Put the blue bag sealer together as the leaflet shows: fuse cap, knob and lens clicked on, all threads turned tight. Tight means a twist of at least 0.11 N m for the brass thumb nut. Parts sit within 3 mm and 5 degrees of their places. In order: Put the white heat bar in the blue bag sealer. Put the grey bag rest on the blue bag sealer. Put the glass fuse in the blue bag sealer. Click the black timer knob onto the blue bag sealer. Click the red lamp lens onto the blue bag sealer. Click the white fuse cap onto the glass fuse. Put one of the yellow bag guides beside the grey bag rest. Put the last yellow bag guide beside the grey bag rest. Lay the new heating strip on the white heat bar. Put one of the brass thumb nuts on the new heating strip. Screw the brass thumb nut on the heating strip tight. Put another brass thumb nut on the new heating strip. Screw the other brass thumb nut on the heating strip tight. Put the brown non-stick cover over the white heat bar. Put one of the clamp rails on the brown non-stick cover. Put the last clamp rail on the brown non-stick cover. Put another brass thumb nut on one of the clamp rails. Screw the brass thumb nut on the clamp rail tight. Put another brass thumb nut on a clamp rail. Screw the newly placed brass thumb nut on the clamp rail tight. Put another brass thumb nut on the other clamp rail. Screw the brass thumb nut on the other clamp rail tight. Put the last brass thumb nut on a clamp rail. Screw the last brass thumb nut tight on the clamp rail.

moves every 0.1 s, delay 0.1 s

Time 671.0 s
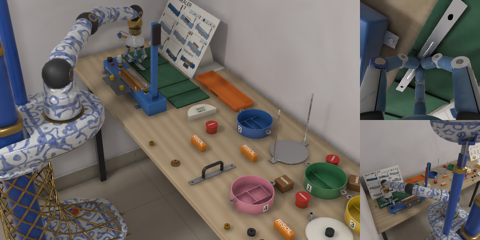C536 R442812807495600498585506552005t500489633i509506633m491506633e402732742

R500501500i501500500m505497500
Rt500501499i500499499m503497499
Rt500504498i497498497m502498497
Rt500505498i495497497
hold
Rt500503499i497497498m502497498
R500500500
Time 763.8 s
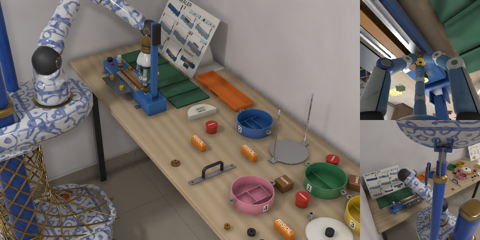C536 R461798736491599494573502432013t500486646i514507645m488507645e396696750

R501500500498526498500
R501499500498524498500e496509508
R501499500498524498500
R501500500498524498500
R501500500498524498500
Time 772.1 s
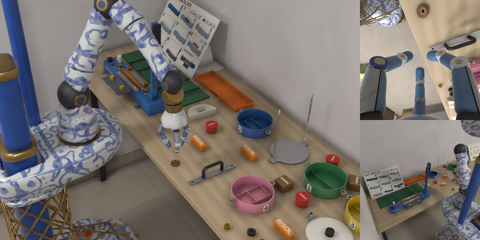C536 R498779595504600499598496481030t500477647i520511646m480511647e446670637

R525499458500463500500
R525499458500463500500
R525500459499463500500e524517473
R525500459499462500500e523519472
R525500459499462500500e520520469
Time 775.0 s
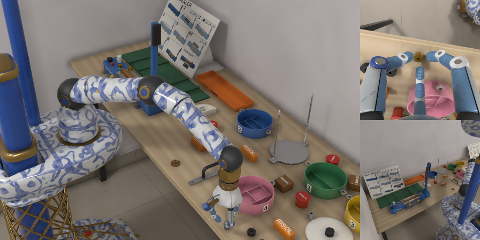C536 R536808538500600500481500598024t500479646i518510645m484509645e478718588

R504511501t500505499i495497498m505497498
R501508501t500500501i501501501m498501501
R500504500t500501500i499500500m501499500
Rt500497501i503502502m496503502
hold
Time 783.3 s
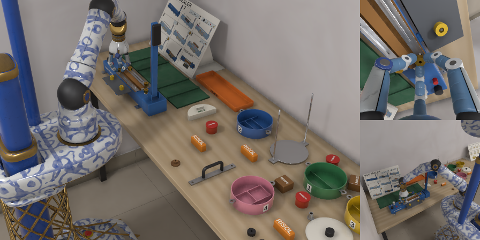C536 R428796763495600503412494548014t500485646i514507646m488507646e428694691

R500503500
R500502500
hold
R500500500
hold
R500500500
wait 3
R499500500498500497500
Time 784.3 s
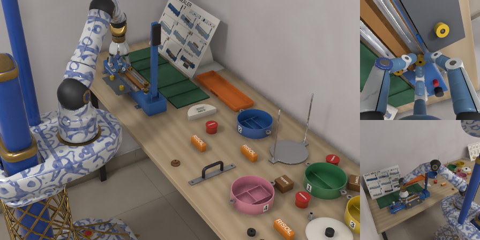C536 R428797763495600503412494548014t500485646i514507646m488507646e428694691

R499500500497500495500
Ri488494493m509496495
R500500500499500499500
hold
hold
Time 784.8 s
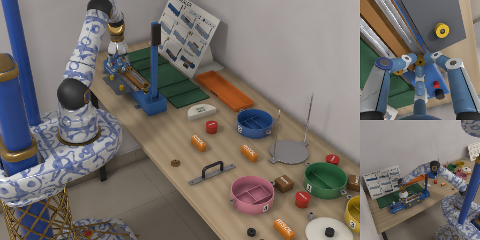C536 R428797763500600500412500548014t500485646i514508646m488507646e425695692

R500499500500510500500
R499499500500522499500
R499499500500537499500
R499499499501549500500
R499499500501555500500
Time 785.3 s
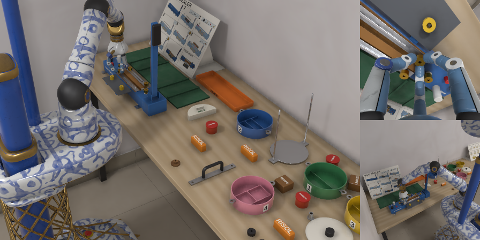C536 R428797763500600500449500586014t500484646i513507646m487507646e421694693

R499499500500556499500
R499499500500556499500
R499499500500556500500
R499499500500556500500
R499499501500557499500
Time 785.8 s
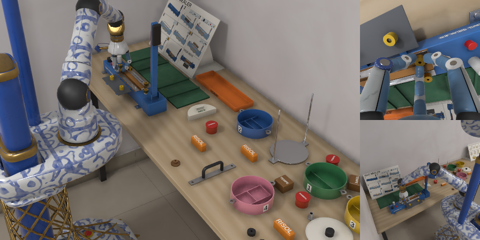C536 R428797763500600499553501585014t500485646i513508646m487507646e413694694

R499499501501556499500
R499499501501556500500
R499499501500556500500
R499499501500556499500e482504503
R499499501501556499500
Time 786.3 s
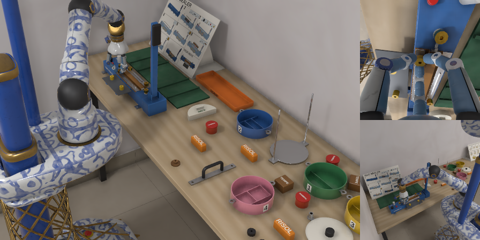C536 R428798763499600498600501493014t500485646i513508646m486507646e405696696

R500499501501556499500
R500499501500556500500
R500499501500556500500
R500499500500556499500
R500499500500552499500
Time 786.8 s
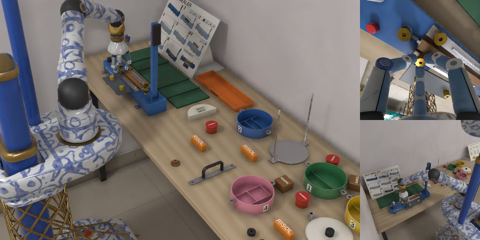C536 R428798763499600499540500409014t500486646i513508646m487508646e398699697

R500499500500532499500
R500499500500511500500
hold
hold
R500498500t500503499i494496498m505498498
R500497499500497499500t500501500i499500500m501500500
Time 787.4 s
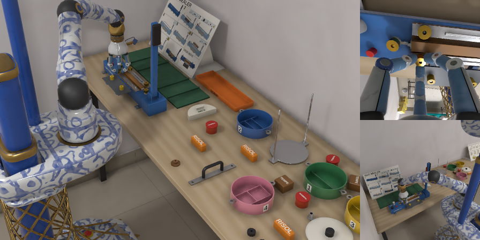C536 R428798763499600499513500401014t500486646i514508646m487508646e396700697

R500498499501488499500t500499500i501500500m499500500
R500499499501477499500t500499499i501501499m499501499
R500499499501463498500t500498499i501500499m498501499
R500500500501453497500e503494496
R499500500500449496500t500499500i501500500
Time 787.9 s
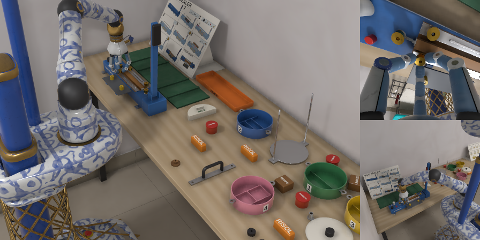C536 R428797763501600501555500416019t500483645i516510646m485509646e398697696

R499501499500449495500
R500500499499449495500m499501500
R500500500498448495500t500499500
R500500501497448496500t500498501m499501501
R500500500496449497500
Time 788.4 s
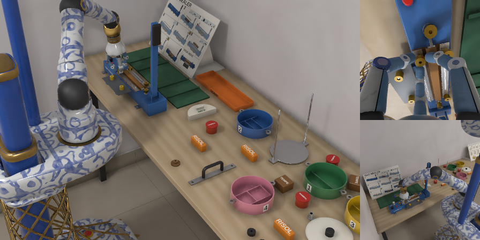C536 R427798763508600505600492501021t500482645i516510646m484510646e402693693

R500500499496449498500
R500500500495448498500i501500500
R500499500495448498500
R500500500495449498500
R500500500495449498500
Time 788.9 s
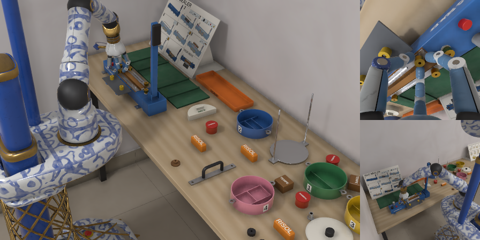C536 R427797763508600505552492585023t500481646i517510646m483510647e410691692

R500500500495449498500
R500500500496449498500
R500500500496449498500
R500500500495449498500
R500500500495448498500
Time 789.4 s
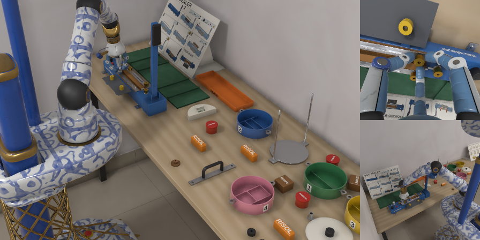C536 R427797763508600505457499590023t500481646i517510646m483510647e419691691

R500500500495448498500e510501499
R500500499495449498500
R499500500496449498500
R500500500496448498500
R500499499495448497500
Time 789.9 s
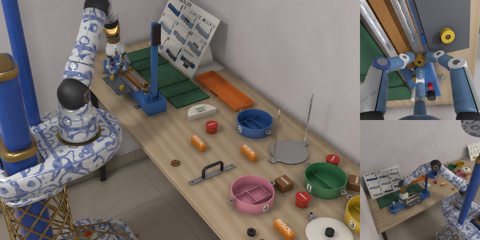C536 R427797763508600505401507512023t500481646i517510646m483510647e426692691

R500500500496453497500
R500500500498471499500
hold
R500500500500499500500
R500500500
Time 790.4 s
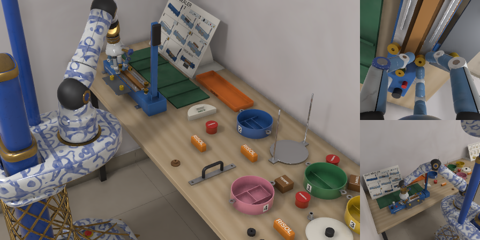C536 R427797763509600505410510457023t500481646i517510646m483510647e429693690

Rt500502500i498499500m503498499
Rt500504500i496498500m505497499
R500499500500503500500t500504500m504497500
R500499500501512501500t500505500i499499500m503498500
R500500500502523501500t500499500i501501500m504498500
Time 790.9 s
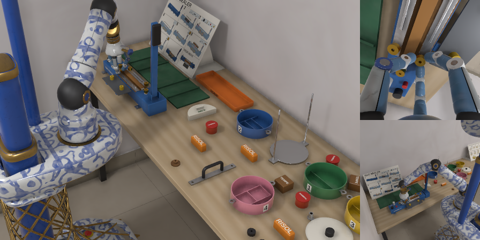C536 R428797763508600505407510465017t500484647i516509647m487508647e429693690

R500500499503538502500t500502498i496498498m503498498
R499500500505551502500t500506497i491496496m507495496
R500500500505556502500t500510495i488493494m509493493
R500499499505556503500t500510496i490494495m509493494
R500499499506556503500
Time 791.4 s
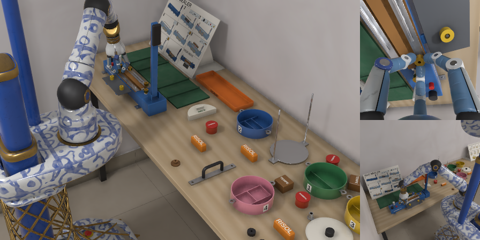C536 R428798763508600505416504554014t500484646i513508646m488508646e422692691

R500499499505556502500i492494496m509493495
R499499500505556502500
R499499500506556503500
R499499499506556503500
R499499500505556503500
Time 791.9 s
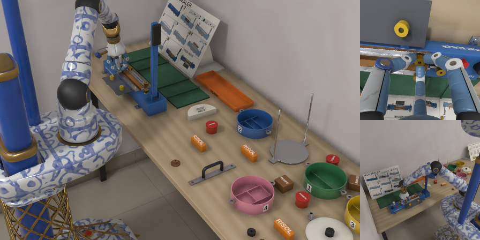C536 R428798763508600505509494599014t500485646i513508646m487508647e413691692

R499499500505556503500m510491493
R499499500506556502500e480502502
R499499500506556502500
R499499501505556503500
R499499501505556503500
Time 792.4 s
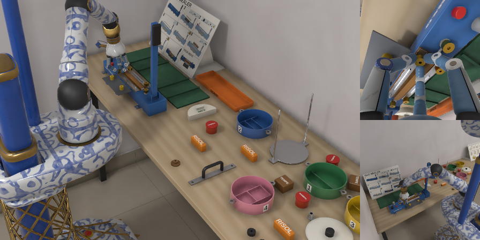C536 R428798763508600505592491537014t500485646i513509646m487508646e404692693

R499499501506556502500
R499499500506556502500
R499499500505557502500t500507497i492492495
R499500501505557502500
R499499501505556502500
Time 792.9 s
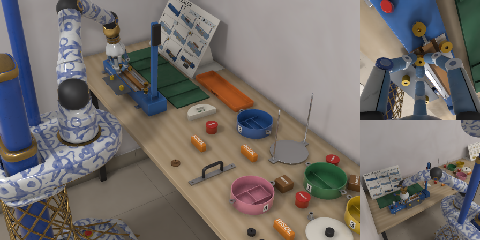C536 R427798763509599505575497434014t500485646i513508646m487508646e395695694

R500499500505556502500
R500499501505552502500
R500499501504531501500
R500499501502511500500i491493494m509493495
hold
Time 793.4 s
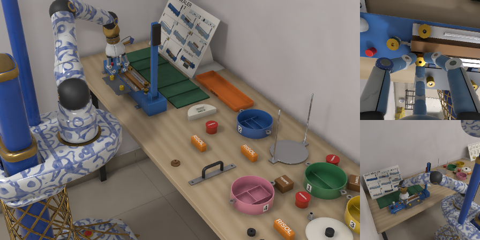C536 R427798763509599505513504401014t500485646i514508647m488508646e390698695

hold
R500500500500500500500
hold
hold
hold
R500500500500500500500
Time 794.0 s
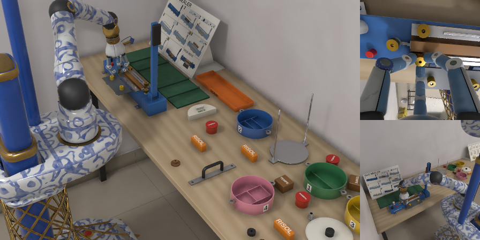C536 R427798763509599505511504401014t500485646i514508646m488508646e390698695

hold
Ri490493494m508492495
hold
Rm507492496
R500499500500499500500t500504498i495497497m504496498
R500499500499497500500t500499500i501500500m500501500
R501499501499490499500i501500500m499501500
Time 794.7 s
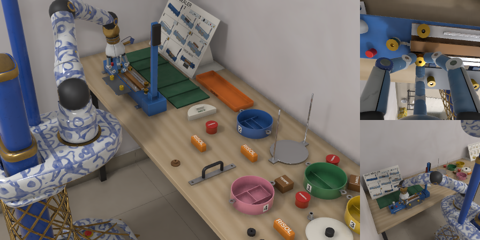C536 R427798763509600505513504401015t500484646i515508646m488508646e390698695

R501499501498481499500t500499500i501501500
R500499500497468498500t500498500i502501500m498500500
R500500500496454498500
R500500500495447498500
R501499500494445497500t500499500m499501500
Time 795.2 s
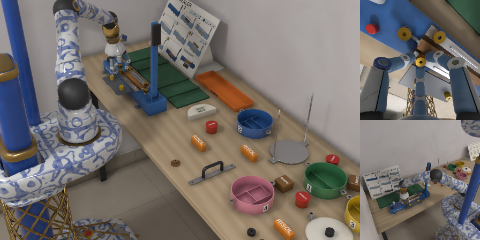C536 R427798763509599505574497433021t500482646i517510647m485509646e396695694

R500500499494444497500
R500500500495444498500
R501499500495444498500t500499500m499500500
R500499500495444497500
R500500500495444497500
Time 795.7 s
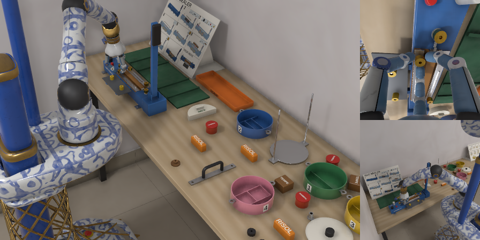C536 R427797763509599506593489535022t500480646i517510647m484510646e404692692

R500500500494445497500m499500500
R500500500494445497500
R500500500494444498500
R500500500494445498500
R501499500495445497500e512499498
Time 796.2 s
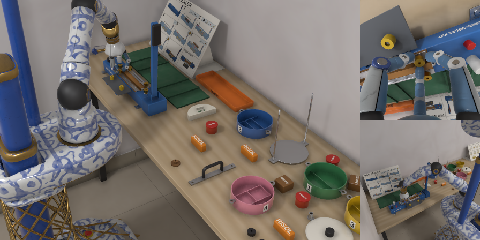C536 R427798763509599505513494599023t500480646i517510647m483510646e413691692

R500499500495444497500
R499500500494444498500
R501500500494445498500
R501500500494445497500
R500500499494444497500
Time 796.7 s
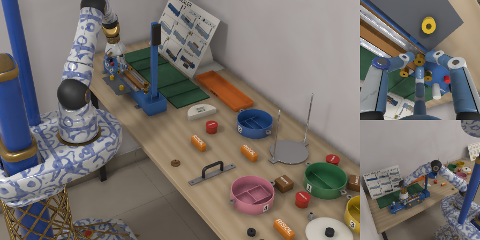C536 R428797763509599505419504558023t500480646i517510647m483510646e422692691

R499500500495444498500
R500500500495445498500
R500500499494445497500
R500500500496459498500
R500500500499482499500
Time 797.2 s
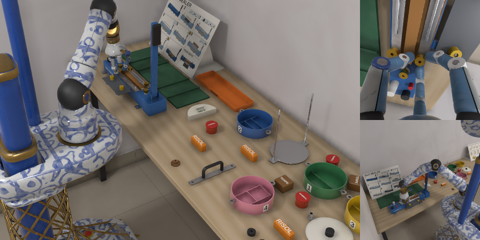C536 R428797763509599505408510463023t500480646i517510647m483510646e430694690

hold
hold
Ri499500500
Rt500505500i496498500m504498500
R500500500500503501500
R500500500501512501500t500505500i496498500
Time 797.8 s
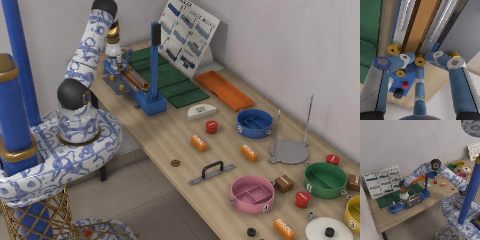C536 R428797763509599506408510462018t500483647i515509647m485508646e430693690

R500500500502524501500t500499500i500500499m504498500
R499500500504538502500t500502499i497498498m501499499
R500500500505550503500t500506497i493496496m505497497
R500499499505555503500t500510496i489494495m508495495
R499499499505556503500t500510496i489494495m509494495
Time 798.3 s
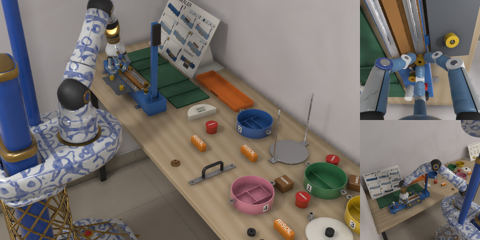C536 R428797763509599506407506538015t500484646i514508646m487507646e424692690

R499499500506557503500
R499499500506557503500
R499499500506556503500e480498502
R499499500506556503500
R499499500506556503500
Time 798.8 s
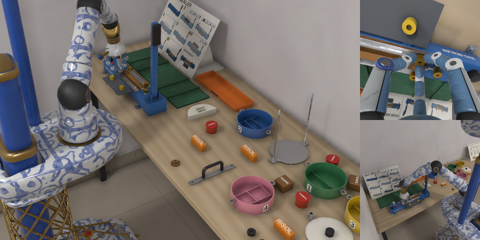C536 R428798763509599506491495599014t500485646i513508646m487507646e415691691

R499499500505556503500
R499499500505556503500
R499499501506556503500i491492495m510495495
R499499501506556503500
R499500501506556503500
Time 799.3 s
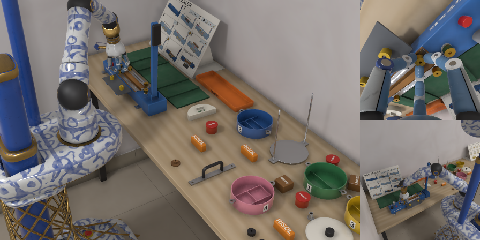C536 R428798763509599506584490553014t500485646i513508647m487507646e406691692

R499500501506556502500
R499499501506556502500
R499500501506556503500
R500500501506556503500
R500500501506556502500
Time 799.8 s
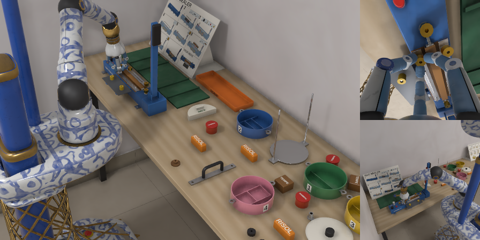C536 R427798763509599506586495449014t500486646i514508647m487508646e397694693

R500500500505556502500
R500500500505556503500
R500500500505552503500
R501499500504532501500i488493493
R501499500
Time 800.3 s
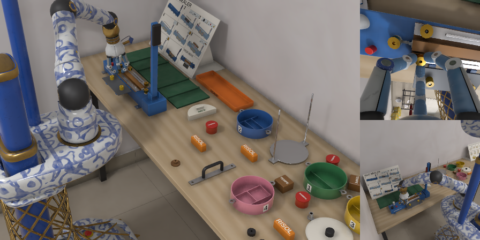C536 R427798763509599506511505401014t500485646i515508647m488508646e390697694

R501500500500501500500t500507496i490494494m506495496
Rt500505497i492495495m504496497
R500499500t500505498i494496497m504497498
Rt500502499i498499499m502499499
R500498500500497500500t500500501i501500500m500501500e497501500
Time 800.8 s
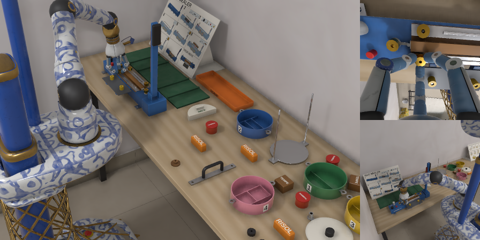C536 R427798763509599505510504401015t500485647i515508647m487508645e390697695

R501498500499488499500t500499500i501500500m499501500e500499500
R501499500497477498500t500498500i501501500m499501500
R500500500496463498500t500498499i502501500m499501500
R500500500495451498500t500497500m499501500
R500500500495446498500t500498500i502501500
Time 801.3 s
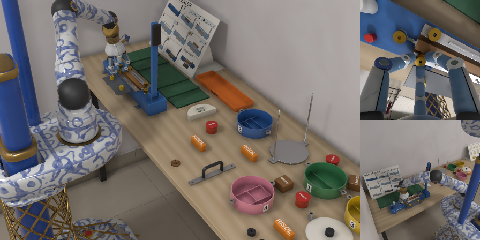C536 R427798763509599505561498421020t500482646i517509647m485509646e394695694

R500500500495445498500
R500500499494445498500t500499500m499500500
R501499500494445498500
R501499500495445498500i500500499
R500500500495445498500i499500499
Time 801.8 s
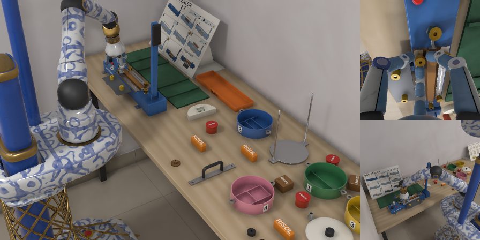C536 R428798763509599505598491516023t500480647i518510647m484509646e403692693

R500500500495445498500m499501501
R500500500495445498500
R500500500495445498500
R500499500495445498500
R500499500495445498500e512499498
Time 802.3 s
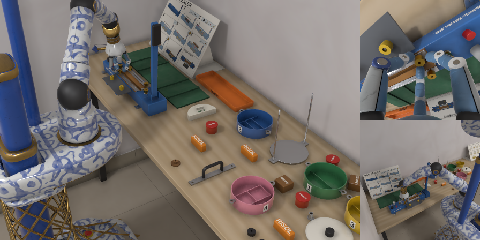C536 R427797763508600505532493594024t500480647i517510646m483510647e412691692

R500500500495445498500
R500500500495446497500
R500500500495446497500
R499500500495445498500
R500500500495445498500
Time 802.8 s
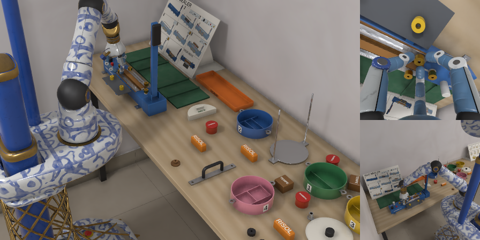C536 R427797763508600505433502574024t500480647i517510646m483510647e420691691

R500500499495445498500
R500500499495445498500
R500500500495446497500
R500500500496449497500
R500500500497468499500
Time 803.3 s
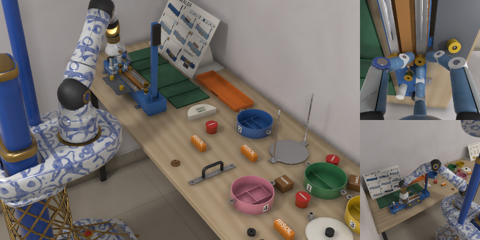C536 R428797763508600505403509479024t500480647i517510646m483510647e428693690

hold
hold
hold
hold
Rt500503500i498499500m503498500
R500499500500503500500t500505500i496498500m505497500
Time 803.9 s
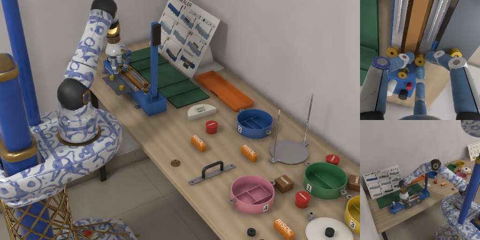C536 R428797763508600505405509470023t500481647i517510646m483510647e429694690

R500499500501512500500t500505500
R500500500502523501500t500505500i496498500m505497499
R500500499504538502500t500500499i501500500m505496499
R499500499505550502500t500504498i496498498m505497497
R499500499505554502500t500507496i492496496m508495495
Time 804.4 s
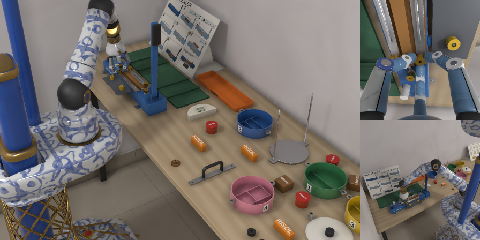C536 R428797763508600505404506527016t500483647i515508647m487507647e425692690

R500500499504555502500t500511495i489494494m511493493
R500499500505555502500
R499499500505555502500i491494495
R499499500505555503500t500509496m511494494
R499499500505555503500
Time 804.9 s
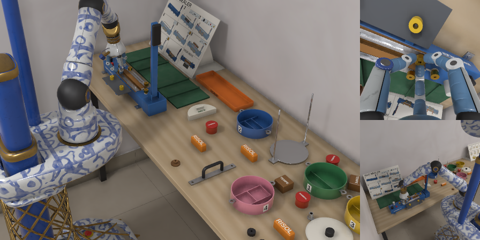C536 R428798763508600504477498597014t500485646i513508646m488507647e417691691

R499499500505555502500e481500502
R498499500505555502500
R498499500505554502500
R499499500505555502500
R499499501505555502500
